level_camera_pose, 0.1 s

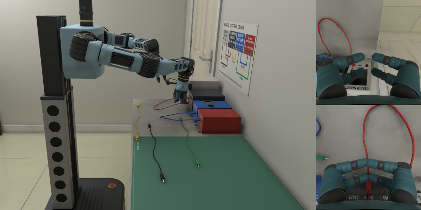R 124 474 1395, -14 99 -1, -9 0 100, 0, tips 19 -6 107, 19 3 105, -19 6 108, -19 -6 108. L 41 395 1558, 33 94 -3, -6 5 100, 13, tips 19 14 109, 19 -14 109, -19 -14 109, -19 14 109. Base. Camera 509, 1 33 95, 100 -3 0
R531618599486599499491500600000t500500500i500500500m500500500r500500500 L510599640533594497494505600013t500500500i500500500m500500500r500500500 B500500500

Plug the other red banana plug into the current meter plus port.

R532618599486599499491500600000t500511491i500486489m500483483r500517483 L510599640533594497494505600012
